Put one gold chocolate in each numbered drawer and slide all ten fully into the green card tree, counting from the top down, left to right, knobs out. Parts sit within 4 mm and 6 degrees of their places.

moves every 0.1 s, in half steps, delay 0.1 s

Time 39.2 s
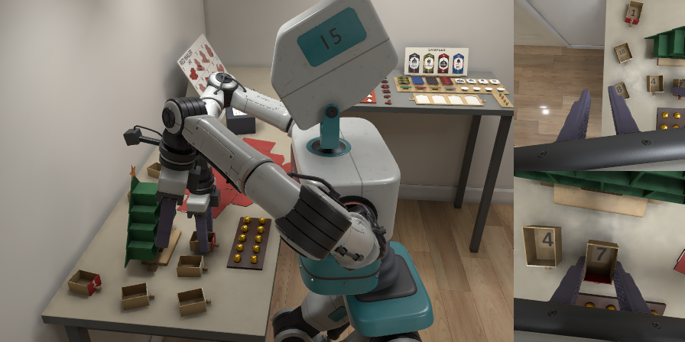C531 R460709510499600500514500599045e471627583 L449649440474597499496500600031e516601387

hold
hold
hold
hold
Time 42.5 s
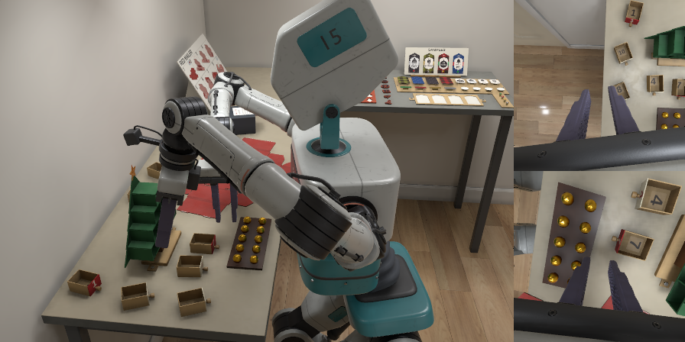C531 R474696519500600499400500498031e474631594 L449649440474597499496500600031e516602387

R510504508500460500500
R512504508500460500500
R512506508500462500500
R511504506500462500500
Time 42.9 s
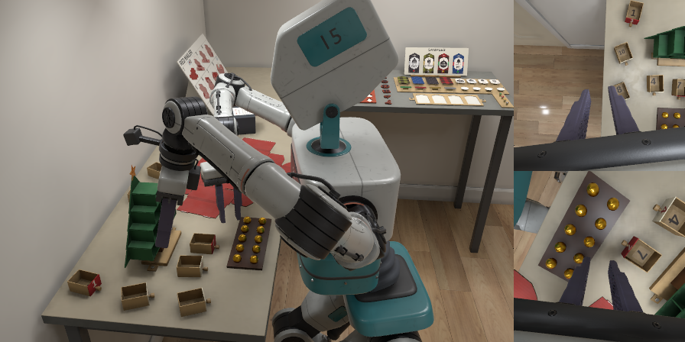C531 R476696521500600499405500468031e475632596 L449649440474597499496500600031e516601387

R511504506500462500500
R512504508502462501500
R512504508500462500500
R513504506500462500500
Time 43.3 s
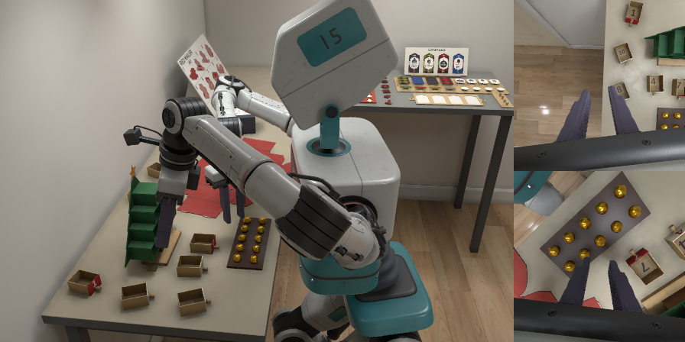C531 R479697522500600500418500442031e475634597 L449649440474597499496500600031e516601387

R513504506500462500500e503504505
R511504506500462500500e503500503
R511504506500462500500
R513504506500462500500
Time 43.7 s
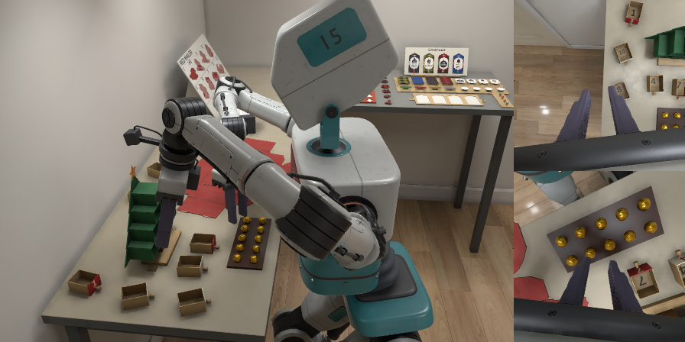C531 R481698524500600500439500421031e475636598 L449649440474597499496500600031e516601387

R513504506500462500500
R511504506500462500500
R513504506500460500500
R513504506500462500500
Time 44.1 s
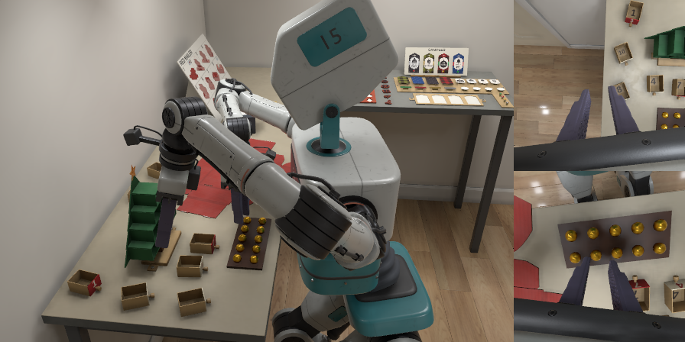C531 R484699525500600500464500407031e475638599 L449649440474597499496500600031e516601387

R509504505500470500500
R507502504500478500500
R504502501501488498500
hold
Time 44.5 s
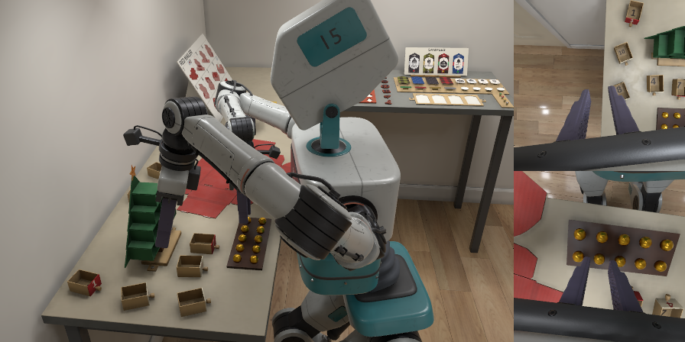C531 R486700526500600500485500401031e476640600 L449649440474597499496500600031e516601387

R500500500
hold
R500500500
R498508499501500503500
R497520501
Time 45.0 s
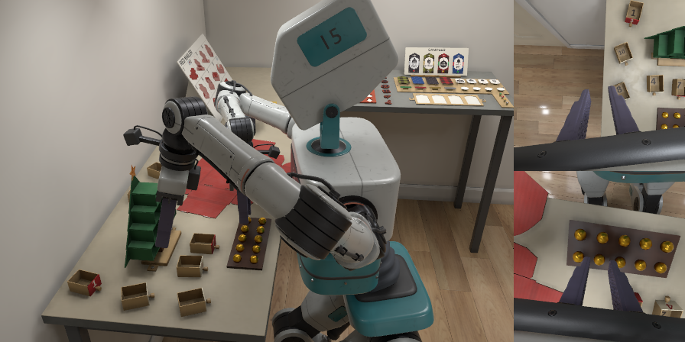C531 R486700526500600500485500401031e475640600 L449649440474597499496500600031e516601387

R497534501
R497542501
R498536499500498500500
R498524499e499506502
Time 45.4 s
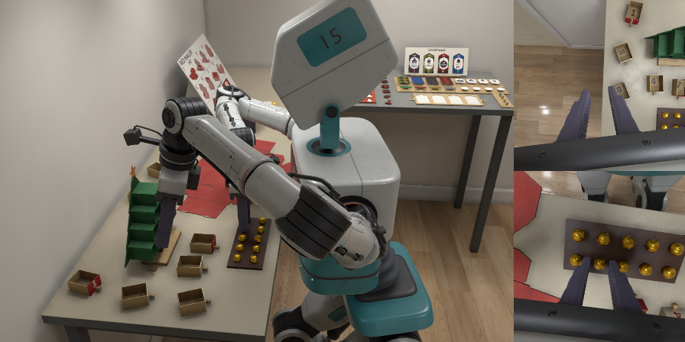C531 R485707526500600500485500401031e475643600 L449649440474597499496500600031e516601387

R500512500
R500504500
R500502500
hold
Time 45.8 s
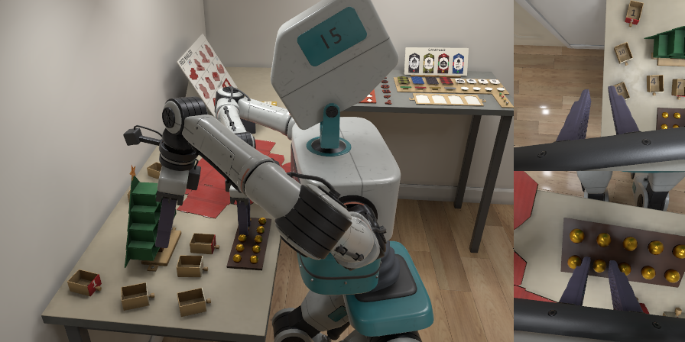C531 R485710526500600500486500401031e475644600 L449649440474597499496500600031e516601387

R500500500500500500497
R500500500500500500496
hold
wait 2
R500500500500500500497
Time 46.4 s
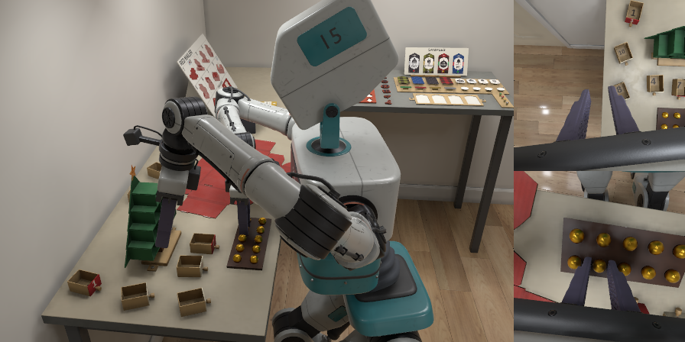C531 R485710526500600500486500401027e475645600 L449649440474597499496500600031e516601387

hold
R500500500500500500497
hold
R500500500500500500497
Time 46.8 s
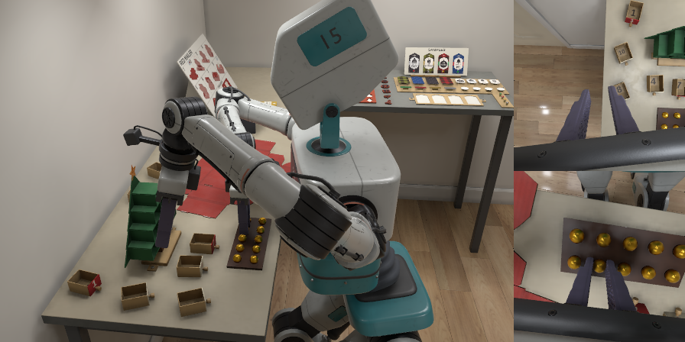C531 R485710526500600500486500401021e475645600 L449649440474597499496500600031e516601387

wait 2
R500498500 L501502503
R500486500 L506508508501494498500
R497472503500502500500 L511518518503486499500
R489464515500508500500 L518532534503476497500
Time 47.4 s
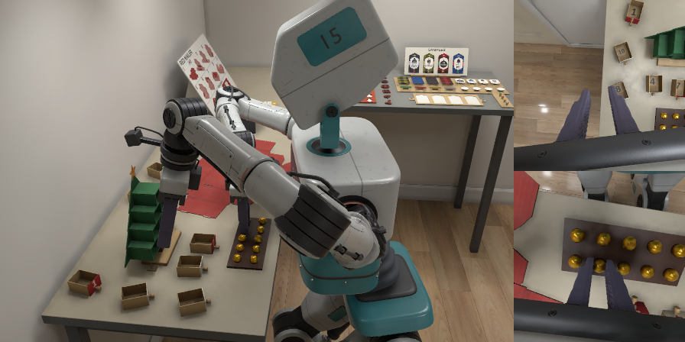C531 R485708526500600501486500401020e475644600 L450651441475597498493500600031e516601387

R478462528500516500500 L527542545504468495500e477498518
R464466545500526500500 L530546550504464493500
R454470556500534500500 L530548550506464494500
R452474568500538500500 L531546551506462494500
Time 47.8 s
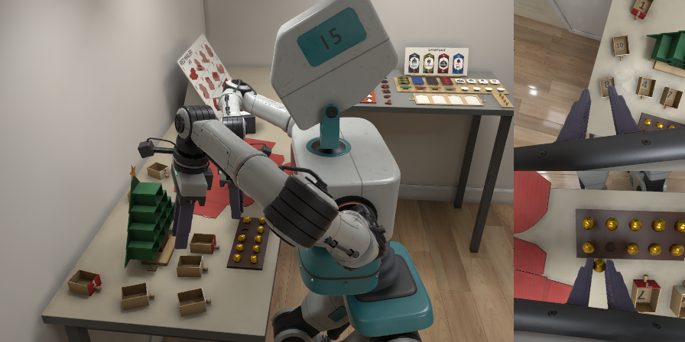C531 R479700534500600500471500404020e480641607 L456660451479598496469498595031e512600391

R453480571500538500500 L531546551506462494500
R456486574500536500500 L530546550506462494500
R458488574502536501500 L530546550506462494500e485480544
R460492575502538501500 L530544550506464494500
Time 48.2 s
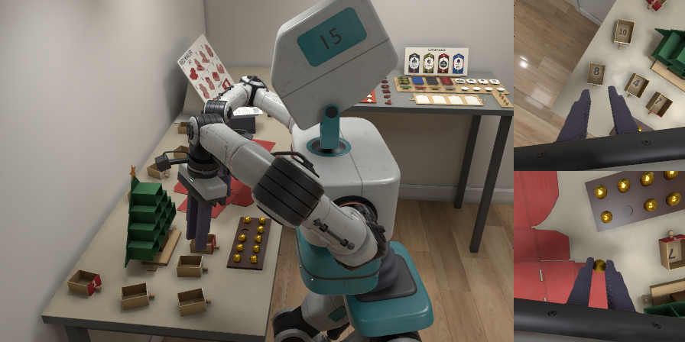C531 R469696549500600500446500416020e491642618 L462670462485599494443496582031e508596398

R462494576502538501500 L528544549506464494500
R462496576502536501500e542504527 L528546549506462494500
R464498576500536500500e542502525 L530546550506462494500
R464498576500536500500 L530544550506462496500
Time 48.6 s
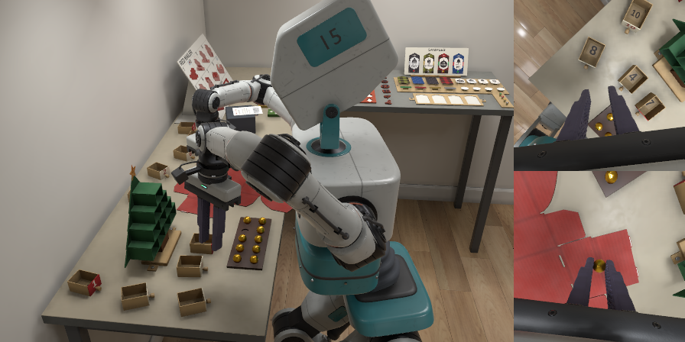C531 R461695566500600500424500435020e501644625 L469680473491599495422496563031e504593409

R464496576502536501500 L530544550506462496500
R464498576502538501500 L529546552506464494500
R464498576501538503500 L531546553506464494500e486494559
R464498576502536501500 L531546553506464494500e490494562
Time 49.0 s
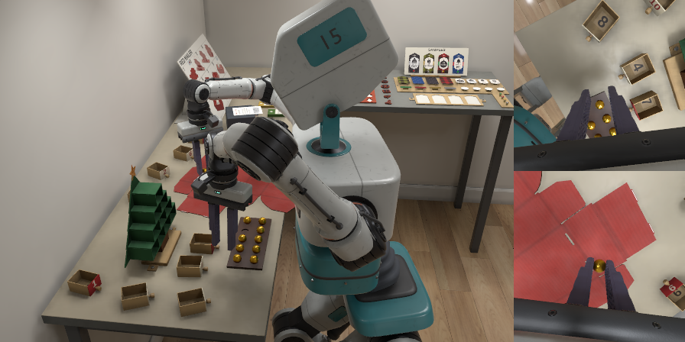C531 R453694583500600500409500459020e508646629 L475690484496600496408498539031e500591421

R464496576502536501500 L530544550506466494500
R464498576502536501500 L523536539504472495500
R466500577502536501500 L514522528503482497500
R465502579500538500500 L506510515503492499500
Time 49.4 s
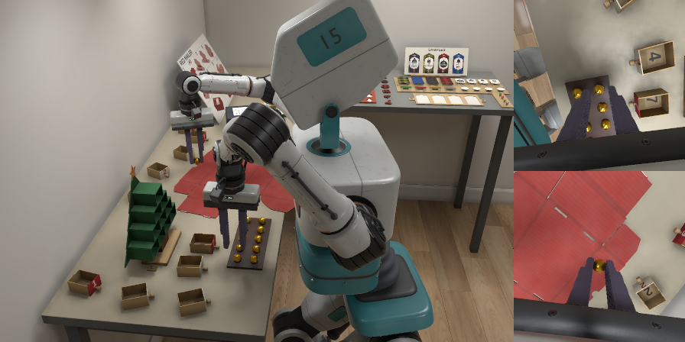C531 R445694599501600500401501485020e510646630 L481699494500600498401500516031e498590433

R465504579499538502500
R467506580501536503500
R467506580502536501500
R467508580502536501500e480492491
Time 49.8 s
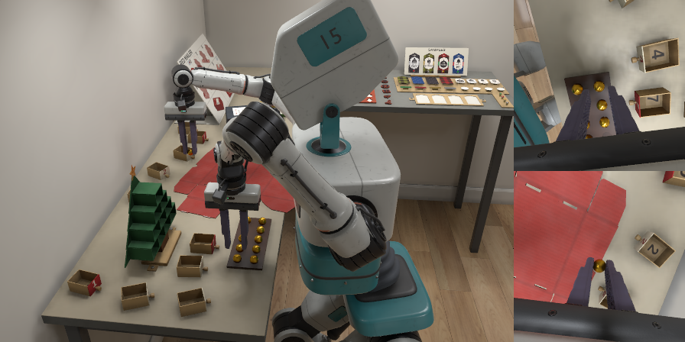C531 R437695617500600499401500514020e509647630 L481700495500600499401500514031e497590435

R467510578502536501500e482492490
R469512578504536501500e475496487
R473514573502534501500e475498485
R478510554501524503500
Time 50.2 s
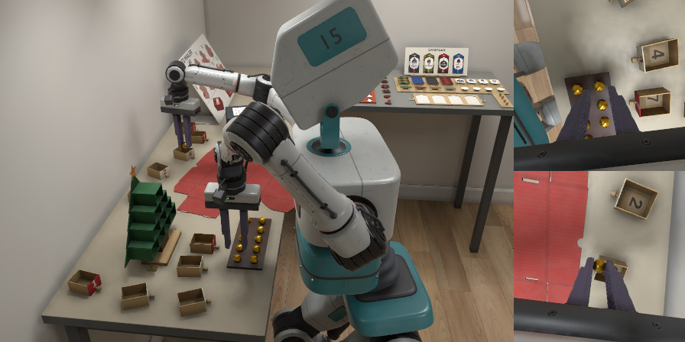C531 R431697634501600499409501540020e504646627 L481700495500600499401500514031e497590435

R485506533501516503500
R492502516502508501500
hold
hold
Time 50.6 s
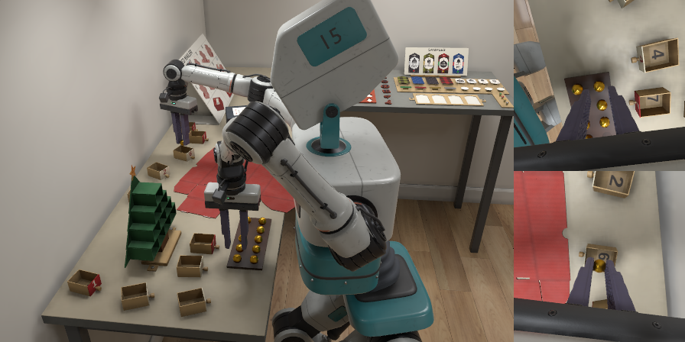C531 R428698641500600499413501550020e500645625 L481700495500600499401500514031e497590435

hold
R499512502 L503510499
R499524502502500501500 L503522499
R500540500 L500536500
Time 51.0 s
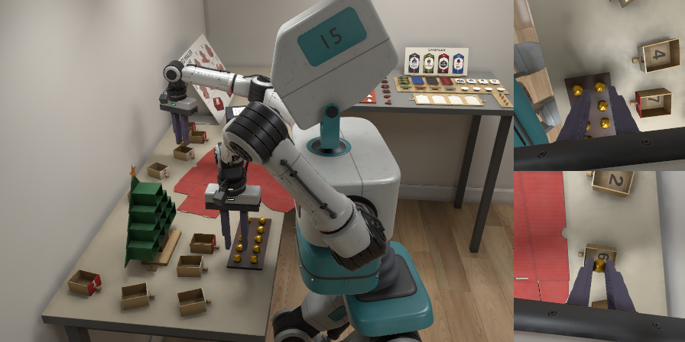C531 R428700641500600500413500550020e500646625 L481701495500600499401500514031e497590435

R500548500 L501544498502500501500
R499542502 L501538498
R500528500 L500524500
R500514500 L500512500
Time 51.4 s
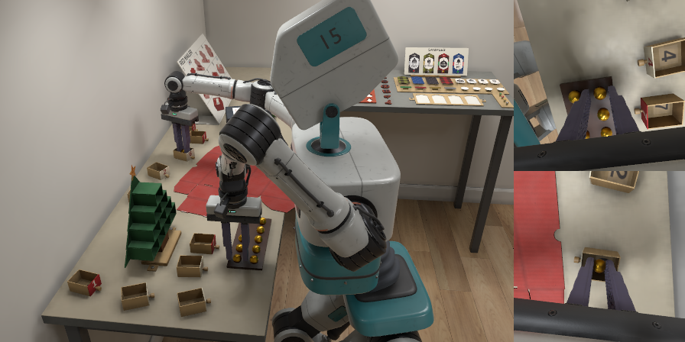C531 R428709641500600501413500550020e501649626 L481709494500600500401500514031e494593438

R498506499 L500506500
hold
hold
R500500500500498500507 L497500501500500500497
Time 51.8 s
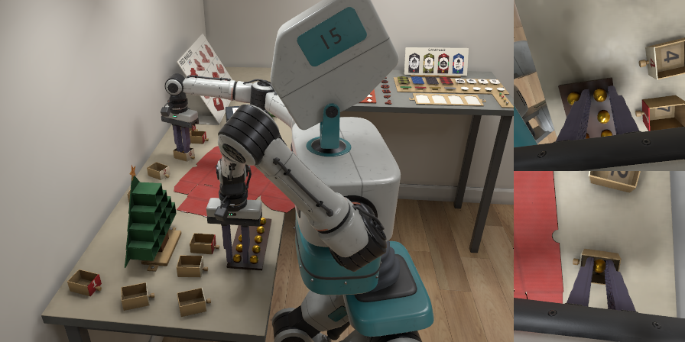C531 R428710641500600501413500550020e501650626 L481710494500600500401500514031e494593439

hold
L500500500
hold
L500500500500500500497
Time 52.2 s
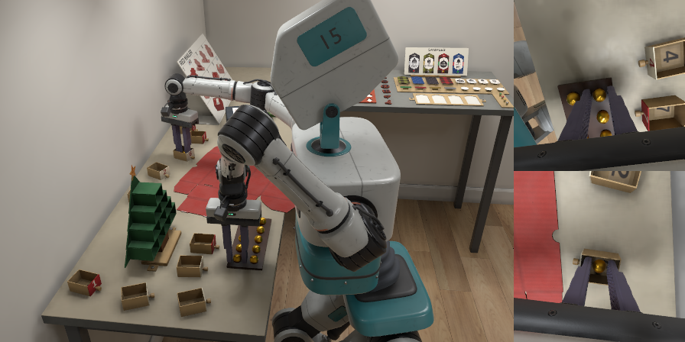C531 R428710641500600501413500549027e501650626 L481711495500600500401500514028e493593439

hold
L500500500500500500497
hold
L500500500500500500497
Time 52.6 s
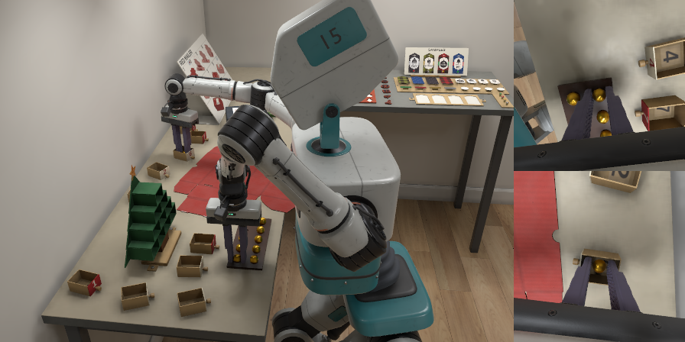C531 R428710641500600501413500549027e501650626 L481711495500600500401500514022e493593439

hold
L500498500
R502492501 L500486500
R502480501 L499474497
R501470498 L494468485500496500500
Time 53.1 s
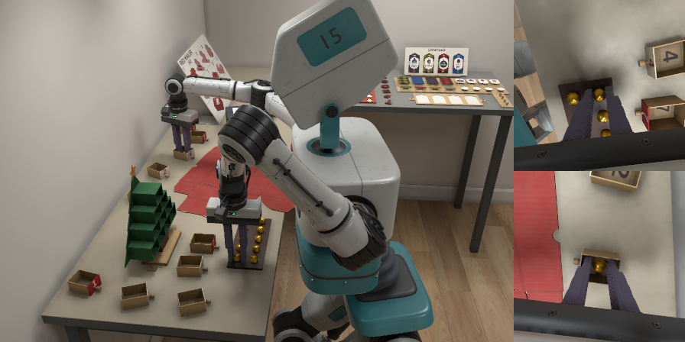C531 R428710641500600501413500549027e501649626 L481709495500600500401500514021e494593439

R502464494 L487468470500490500500e520486467
R511466480498494499500 L474474447498484499500
R520470465498488499500 L463476428498480499500
R529474444496482499500 L455476421500478500500e512510420
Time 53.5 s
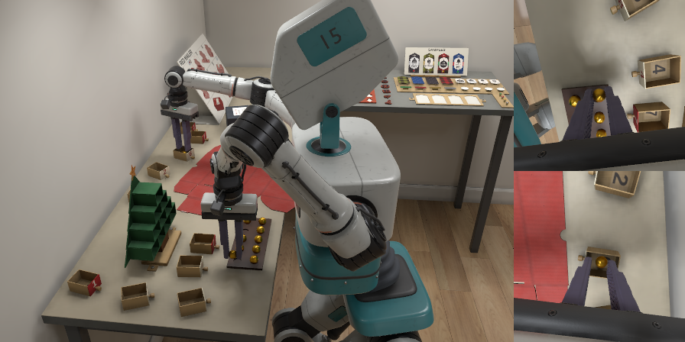C531 R429703639500600500412500547027e502648626 L478703488500600500400500508021e497591431

R540476427494476498504e537496517 L448472421500478500500e502528408
R548480415494472498500e539496517 L446472423498476499500e493540407
R550484407492470497500 L443476426498476499500e493544420
R552488403491470497500 L445492431497476501500e491546434
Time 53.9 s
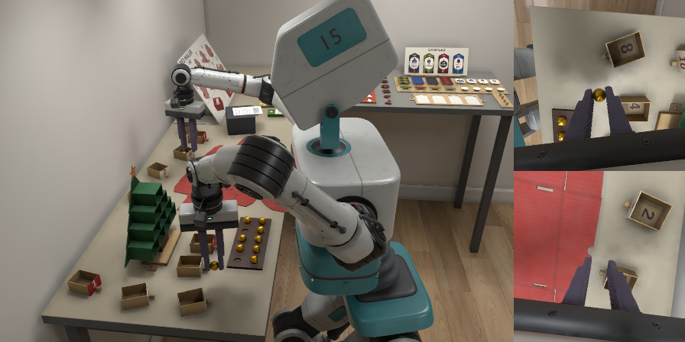C531 R437697624501600498405501532028e510647630 L467697471501600501400501490021e498596411

R554490402492468497500 L452508437497478501500e487548445
R554490402492468497500 L464514456497484501500e488540462
R552492402491468497500 L479514474497490501500e492526480
R552496402491468497500 L491510490
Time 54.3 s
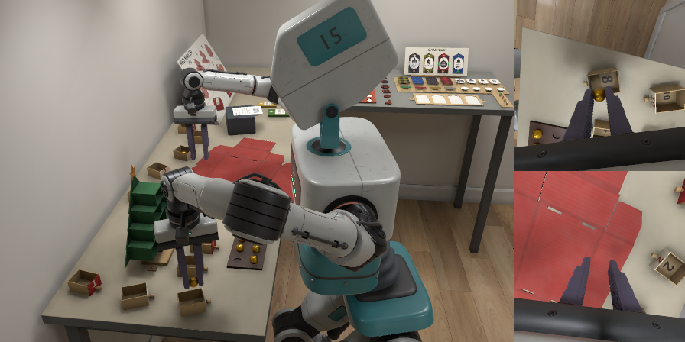C531 R449695603503600494400503509031e515647632 L457697458501600500403501475021e496606398

R552500402491470497500 L497504497500498500500
R550502401491468497500
R551502399492468497500
R553502400492468497500
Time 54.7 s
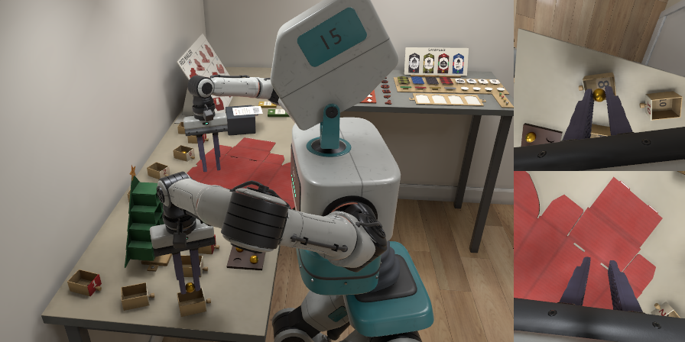C531 R460694583506599489401504485031e515648632 L456698456501600500404501473021e496608397

R550504401491468497500e470490488
R550504401491468497500
R548504400492470497500
R548506400492470497500
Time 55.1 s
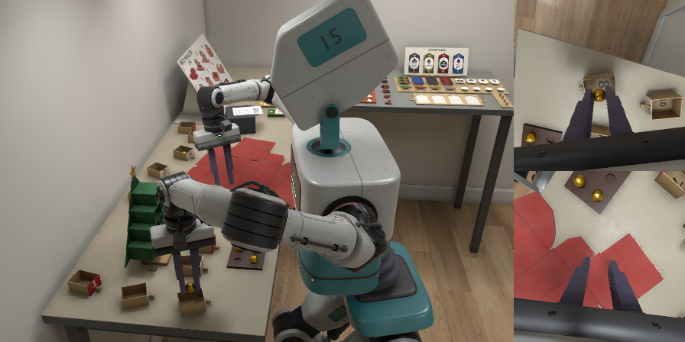C531 R471695561510599487408504461031e508646629 L456698456501600500404501473021e496608397

R547508400491468497500
R547510400491468497500
R547510400492470497500e427484442
R543510405492472497500
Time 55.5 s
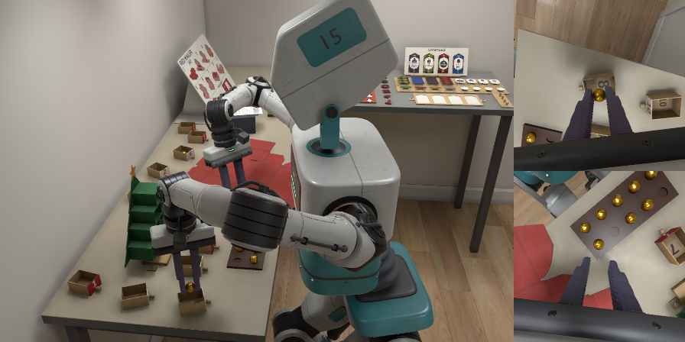C531 R482697540515598485420503441031e494644621 L456698456501600500404501473021e496608397

R538508414492472499500
R529508427494476500500
R524506443494482498500
R515504461496490499500
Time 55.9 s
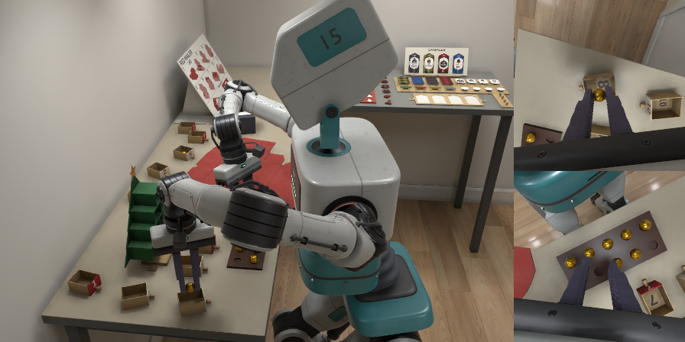C531 R490699521519597485434501425031e479642606 L456698456501600500404500473021e496608397

R510502478498494499500
R504502489
hold
R500500500
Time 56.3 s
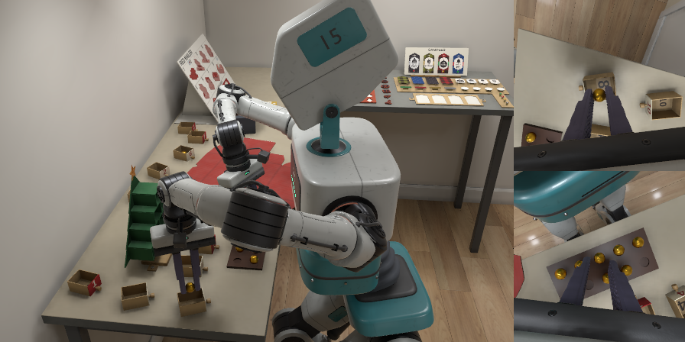C531 R493700515521597485438501422031e475642600 L456698456501600500404501473021e496608397

hold
R500502500
R503508499 L499510502
R505518497498500499500 L497524501500502500500
R508532496 L498540499e484522497
